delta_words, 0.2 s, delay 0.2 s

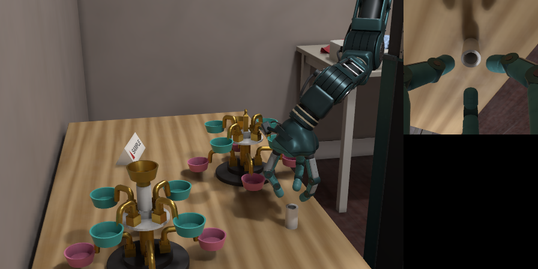R 190 507 1040, 0 100 0, 99 0 11, 41, tips 0 -29 152, 25 14 153, -25 15 152. Base. Camera 598, -1 34 94, 100 2 0

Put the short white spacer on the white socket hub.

R left 1 down 28 away 2 open 1t500500500i500500500m499500500 B500500500
